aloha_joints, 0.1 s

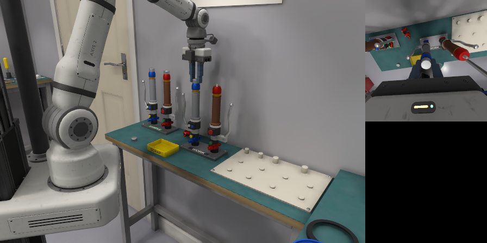R joints -35 17 95 0 68 2, 479 292 286, 0 0 -100, 54 -84 0, 27. Torso joints 419. Camera 223 -719 499, 18 92 -35, 98 -20 0
[-0.607, 0.299, 1.659, 0.005, 1.185, 0.038, 0.24, 0.419]

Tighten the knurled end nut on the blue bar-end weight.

[-0.606, 0.299, 1.660, 0.006, 1.184, 0.212, 0.00, 0.419]
